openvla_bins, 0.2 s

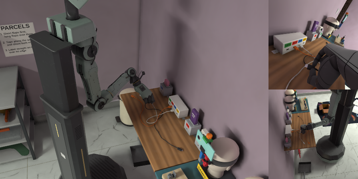R 114 94 1846, 25 74 63, 56 41 -71, 4, tips 23 40 129, 24 71 131, 8 54 76, -13 52 67. Base. Camera 1244, 2 -80 -60

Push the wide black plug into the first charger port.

146 135 133 125 150 144 0 128 128 128 128 128 128 128 128 128 128 128 128 128 128 128
